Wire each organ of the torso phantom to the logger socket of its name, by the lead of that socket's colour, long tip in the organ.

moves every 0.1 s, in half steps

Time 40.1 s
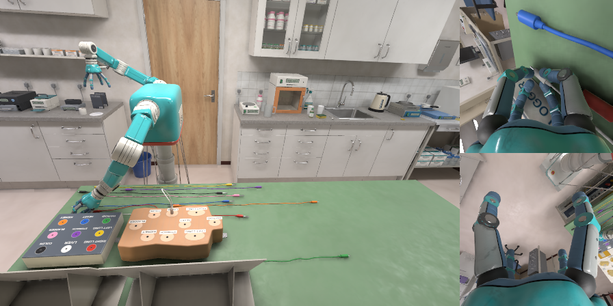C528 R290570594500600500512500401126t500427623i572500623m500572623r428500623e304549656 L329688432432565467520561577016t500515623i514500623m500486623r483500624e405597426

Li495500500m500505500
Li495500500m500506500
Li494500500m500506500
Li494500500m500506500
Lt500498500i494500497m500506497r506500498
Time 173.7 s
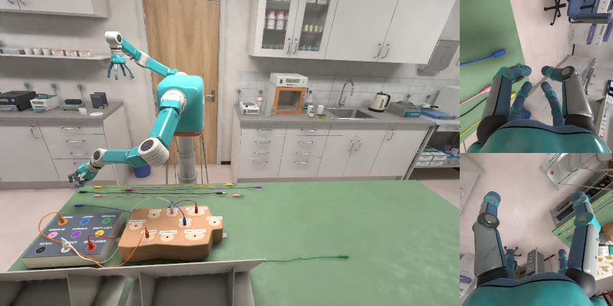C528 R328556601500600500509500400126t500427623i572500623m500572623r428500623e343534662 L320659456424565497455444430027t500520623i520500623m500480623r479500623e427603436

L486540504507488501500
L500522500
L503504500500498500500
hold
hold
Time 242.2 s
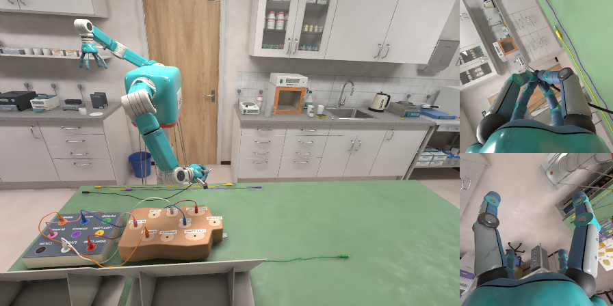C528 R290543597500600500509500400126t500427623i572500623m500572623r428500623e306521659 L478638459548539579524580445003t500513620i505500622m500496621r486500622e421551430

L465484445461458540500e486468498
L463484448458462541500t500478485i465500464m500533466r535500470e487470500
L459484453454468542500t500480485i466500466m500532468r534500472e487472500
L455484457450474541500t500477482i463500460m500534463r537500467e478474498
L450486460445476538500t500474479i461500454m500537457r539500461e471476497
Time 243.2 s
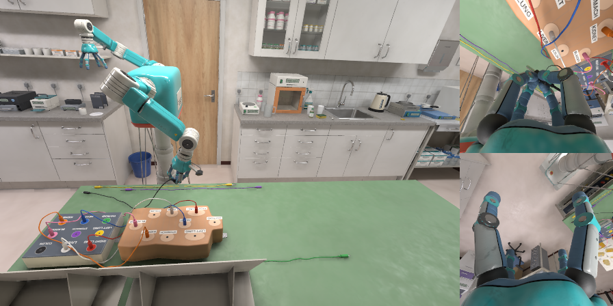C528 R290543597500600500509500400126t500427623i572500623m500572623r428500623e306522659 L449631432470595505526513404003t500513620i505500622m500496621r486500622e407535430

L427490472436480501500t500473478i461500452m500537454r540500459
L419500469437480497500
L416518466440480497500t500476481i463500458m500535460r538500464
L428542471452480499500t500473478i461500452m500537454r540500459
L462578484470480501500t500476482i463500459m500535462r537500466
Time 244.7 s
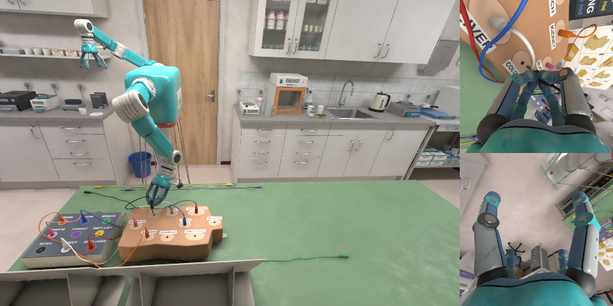C528 R290543597500600500509500400126t500427623i572500623m500572623r428500623e306521659 L426657422475576440554459426003t500513620i505500622m500496621r486500622e415552428

L506504502500500503500
L510510503502500504500
L509512502
L503510500
L496508499
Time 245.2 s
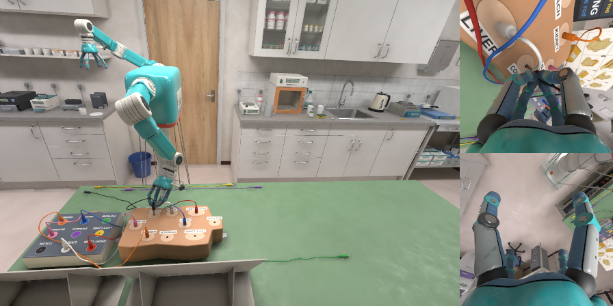C528 R290543597500600500509500400126t500427623i572500623m500572623r428500623e306521659 L428659423474576440555461426003t500513620i505500622m500496621r486500622e417555429

L496506499
L498504499
L497504497
L498506499
L498506499t500479485i466500466m500532468r534500472
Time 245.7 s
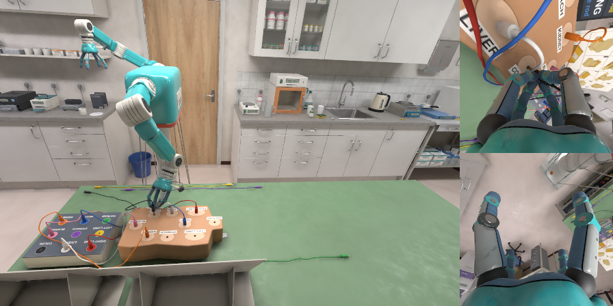C528 R290543597500600500509500400126t500427623i572500623m500572623r428500623e306521659 L427661422474576440555461426003t500513620i505500622m500496621r486500622e418556429

L498504499t500476483i463500461m500535463r537500467
Lt500479485i466500466m500532468r534500472
Lt500476482i463500460m500535463r537500467
Lt500474479i461500454m500537457r539500461
Lt500473477i460500451m500538454r541500458
L500508500
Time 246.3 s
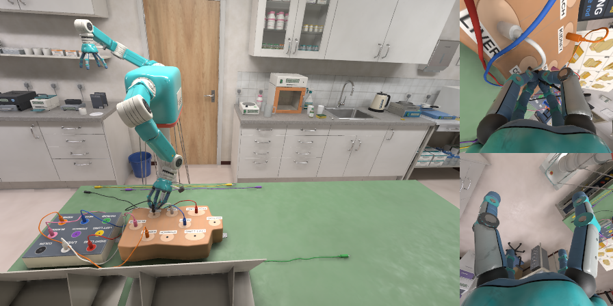C528 R290543598500600500509500400126t500427623i572500623m500572623r428500623e306521659 L427662422474576440554460426003t500513620i505500622m500497621r486500622e418557429

L502516501
L502520501
L501520498
L502522501
L502528501
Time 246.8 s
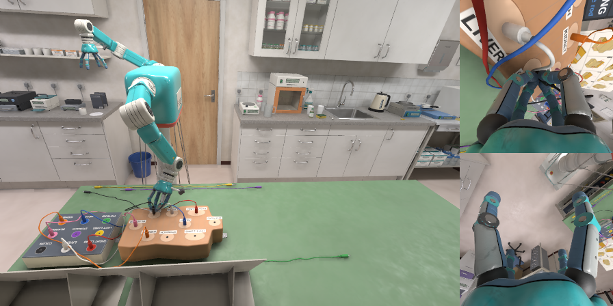C528 R290543598500600500509500400126t500427623i572500623m500572623r428500623e306521659 L427665423474575440554460426003t500513620i505500622m500497621r486500622e420560429

L504530501
L503526503
L505524504503500500500
hold
hold
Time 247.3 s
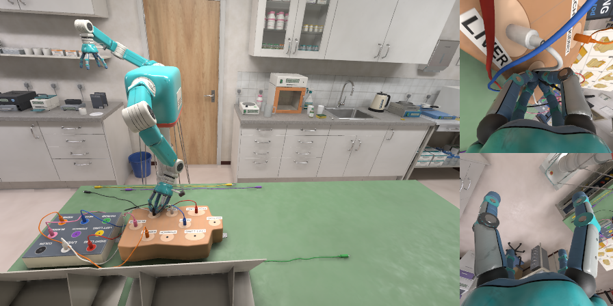C528 R290543598500600500509500400126t500427623i572500623m500572623r428500623e306521659 L427667423473574438554459427003t500513620i505500622m500497621r485500622e421563430

hold
L502510501t500475481i463500459m500535461r539500464
L499500502t500486492i479500481m500519483r526500483
L499498502t500501501i504500498m500494499r504500498
L500498503t500507503i515500501m500484502r495500501
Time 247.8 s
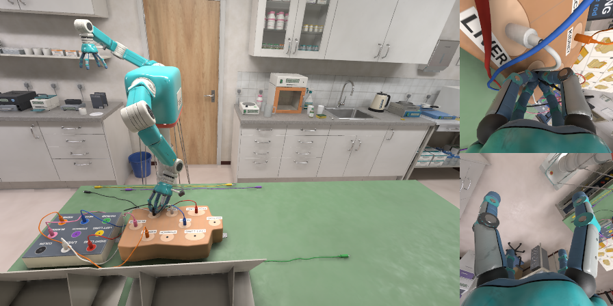C528 R290543597500600500509500400126t500427623i572500623m500572623r428500623e306522659 L427667423473575440554460426004t500513620i506500621m500496620r485500622e420561429

L500498503t500508503i516500502r494500501
Lt500507503i516500503r495500501
L501498498t500505502i516500504m500492503
L504496501i517500504m500492503r499500500
L508490506t500499500i517500505m500492503
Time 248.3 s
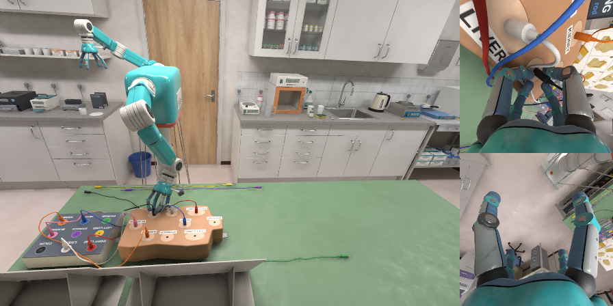C528 R290543597500600500509500400126t500427623i572500623m500572623r428500623e306521659 L427667423473575440554461426025t500522624i514500620m500484622r479500623e420561429

L510480513t500498499i517500505m500492502r501500500
L513462522i514500504m500497500
L515444528502498501500t500498499m500501499
L514418533506494508500i496500500m500503499
L505406535510490516500i490500499
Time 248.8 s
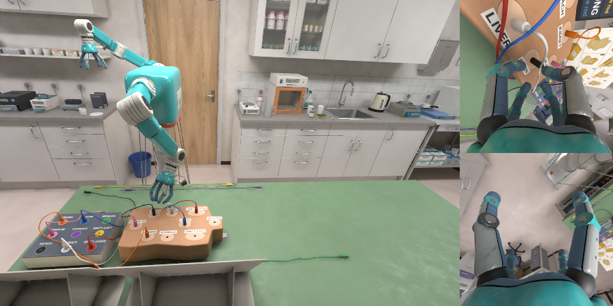C528 R290543597500600500509500400126t500427623i572500623m500572623r428500623e306521659 L430654429473576441557464426028t500520623i530500625m500478623r480500623e418552429

L461434528516486524500
L415472515522482529500i493500499
L393504507526480532500i497500499
L391522503527478533500
L396528499531476534500
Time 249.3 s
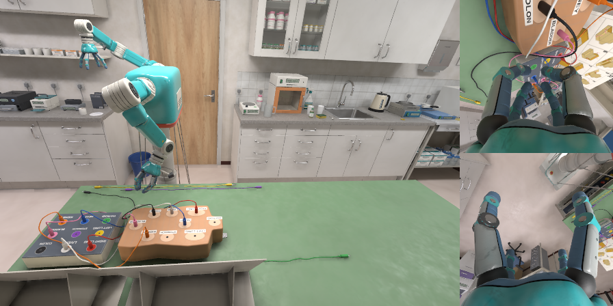C528 R290543597500600500509500400126t500427623i572500623m500572623r428500623e306521659 L408648433462578451575496434027t500520623i520500623m500480623r480500623e409543428

L399530499534476534500
L401530500537476531500
L402528502538474529500
L403524507541472529500
L402520514541474529500
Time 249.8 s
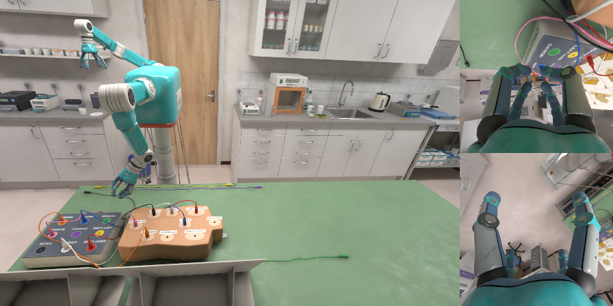C528 R290543597500600500509500400126t500427623i572500623m500572623r428500623e306521659 L380657434448579467584539461027t500520623i520500623m500480623r480500623e406545427

L404514521542474527500
L406510528545474524500
L408504535546474523500
L409498544546474520500
L409492549547476519500
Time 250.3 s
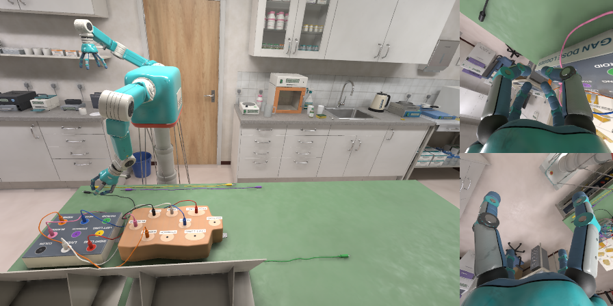C528 R290543597500600500509500400126t500427623i572500623m500572623r428500623e306521659 L353659443436576484576565505027t500520623i520500623m500480623r480500623e404552426

L411488556546478517500
L413486560545478514500
L412486562545480512500
L409490562544482510500
L409496562539484509500
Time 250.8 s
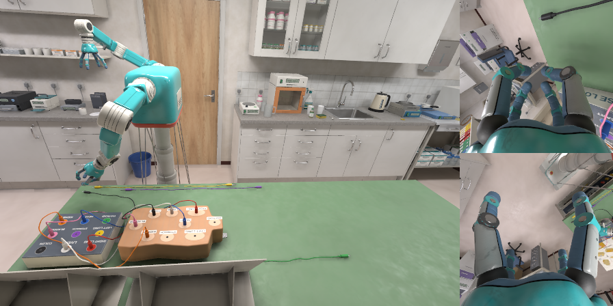C528 R290543597500600500509500400126t500427623i572500623m500572623r428500623e306521659 L330657458429570500563564544027t500520623i520500623m500480623r480500623e401564426

L418512557533486507500
L435528547525490505500
L463536529516494503500
L487536510507496501500
L500520500
